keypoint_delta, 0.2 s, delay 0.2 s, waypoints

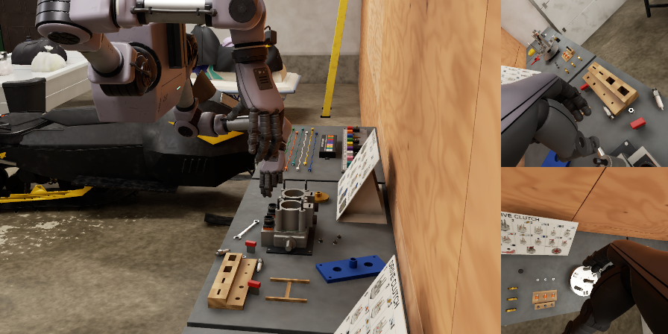R -5 302 1040, -36 89 29, 61 46 -64, 96, tips 15 -12 123, 26 105 124, 5 106 125, -16 106 122, -40 102 103. L 44 724 1800, 2 100 0, 31 -1 95, 32, tips 15 -23 124, 23 -70 125, 5 -71 125, -11 -40 66, -27 -38 59. Base. Camera 1753, -1 33 94, 100 2 0

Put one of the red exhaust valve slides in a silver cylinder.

R501500499499499502499501502t500500500 L443541489501501502492500496t500500500i500501500m500500500r500501499l500500500 B500500500
